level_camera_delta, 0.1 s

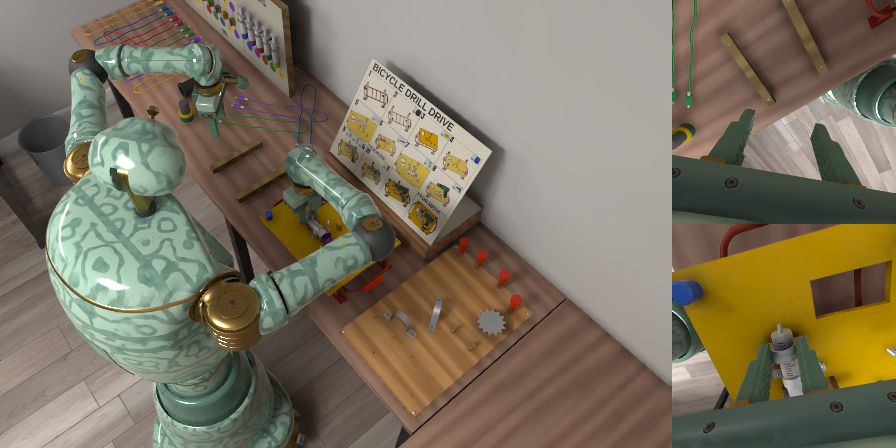R -77 1243 875, 0 100 -1, 78 0 62, 25. L -317 1122 1089, 0 100 0, -12 0 -99, 60. Base. Camera 1349, 0 83 56, 100 0 0

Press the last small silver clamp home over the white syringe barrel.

R500505501500500500491 L500500500 B500500500
